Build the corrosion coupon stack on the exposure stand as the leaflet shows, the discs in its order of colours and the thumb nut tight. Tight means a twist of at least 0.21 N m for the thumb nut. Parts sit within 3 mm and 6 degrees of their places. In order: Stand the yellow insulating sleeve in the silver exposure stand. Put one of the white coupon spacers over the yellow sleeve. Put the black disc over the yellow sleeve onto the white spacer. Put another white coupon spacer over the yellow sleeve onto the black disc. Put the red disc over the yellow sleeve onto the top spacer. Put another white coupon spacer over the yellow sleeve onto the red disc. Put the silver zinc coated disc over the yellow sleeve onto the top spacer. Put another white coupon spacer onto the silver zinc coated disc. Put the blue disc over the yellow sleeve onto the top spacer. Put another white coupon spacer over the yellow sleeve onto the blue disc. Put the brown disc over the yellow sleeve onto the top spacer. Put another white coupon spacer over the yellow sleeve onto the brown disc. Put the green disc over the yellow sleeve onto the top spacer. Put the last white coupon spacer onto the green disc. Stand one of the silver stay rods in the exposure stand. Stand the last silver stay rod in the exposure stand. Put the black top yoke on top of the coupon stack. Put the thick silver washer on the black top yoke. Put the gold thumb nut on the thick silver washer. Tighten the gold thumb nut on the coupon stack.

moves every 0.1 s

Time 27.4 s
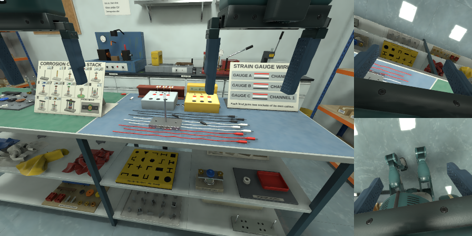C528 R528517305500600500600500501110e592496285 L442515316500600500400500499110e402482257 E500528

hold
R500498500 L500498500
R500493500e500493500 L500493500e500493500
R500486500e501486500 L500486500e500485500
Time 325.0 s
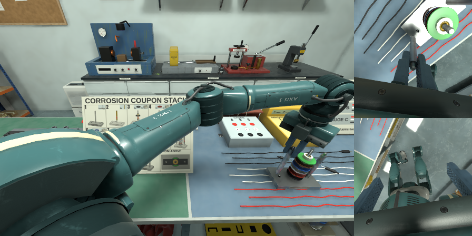C533 R574515266500600500573500431110e606493207 L592586332500600500554500416013e517541328 E544534

B514486500
B507494500
hold
hold
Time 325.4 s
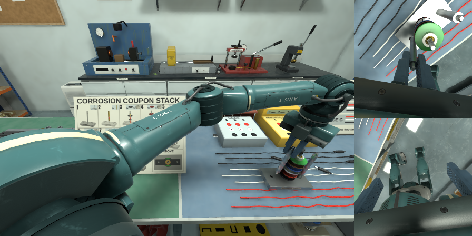C533 R574515266500600500573500431110e606493206 L592586332500600500554500416013e517541328 E544534

hold
hold
hold
hold
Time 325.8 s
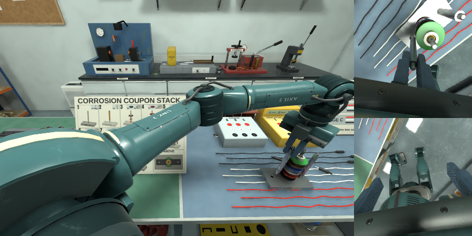C533 R574515266500600500573500431110e606493206 L592586332500600500554500416013e518541328 E544534

hold
L499501500
L498503500
L497504500
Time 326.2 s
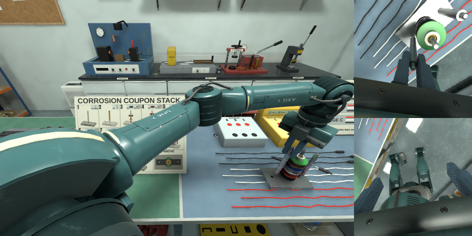C533 R574515266500600500573500431110e606493206 L592587332500600500554500416013e517542328 E544534

L497504499
L498504499
L498504500
L497504500
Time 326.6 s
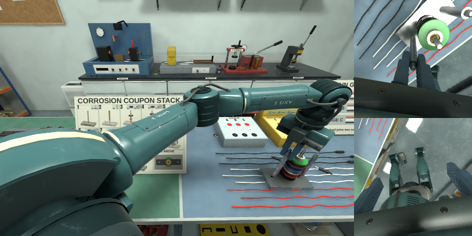C533 R574515266500600500573500431110e606493206 L591589331500600500554500416013e516543329 E544534

L497504500
L497504500
L498504500
L499504499
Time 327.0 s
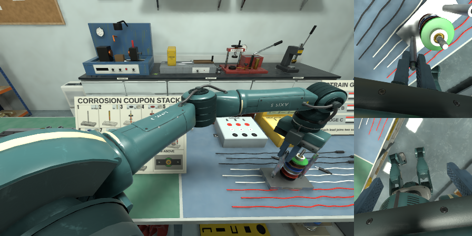C533 R574515266500600500573500431110e606493206 L590591331500600500554500416013e515544330 E544534

L500504499
L500505500
L500505500
L500505500
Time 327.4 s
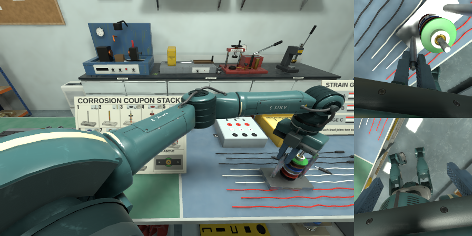C533 R574515266500600500573500431110e606493206 L590593331500600500554500416013e515545330 E544534

L500504500
L500503500
hold
L500500500
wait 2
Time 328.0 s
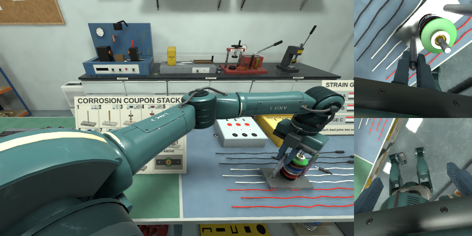C533 R574515266500600500573500431110e606493206 L590594331500600500554500416013e515545330 E544534

hold
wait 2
L500500500500500500514
L499500500500500500512
hold
